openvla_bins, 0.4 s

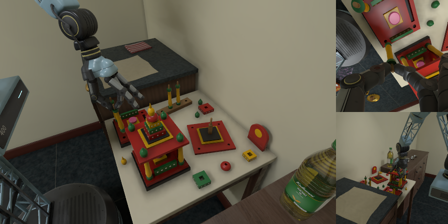R -206 -29 683, 22 85 48, 97 -14 -20, 3, tips 0 -14 176, 30 103 173, 0 13 178, -30 96 176. Base. Camera 1364, -7 -77 -63

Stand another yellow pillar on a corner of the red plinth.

127 138 133 128 128 128 0 128 128 128 128 128 128 128 128 128 128 128 128 128 128 128
